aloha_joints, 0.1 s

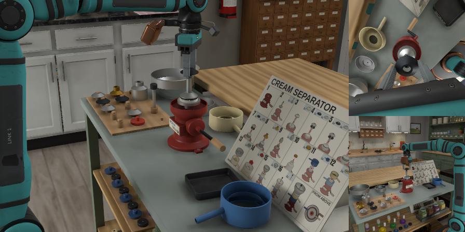R joints -22 1 94 0 84 -126, 626 227 259, 0 0 -100, -53 -85 0, 57. Base. Camera 255 -1056 646, 22 90 -38, 97 -24 0
[-0.382, 0.020, 1.649, -0.002, 1.473, -2.201, 0.52, 0.000, 0.000, 0.000]

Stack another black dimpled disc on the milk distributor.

[-0.382, 0.020, 1.655, -0.001, 1.467, -2.201, 0.43, 0.000, 0.000, 0.000]
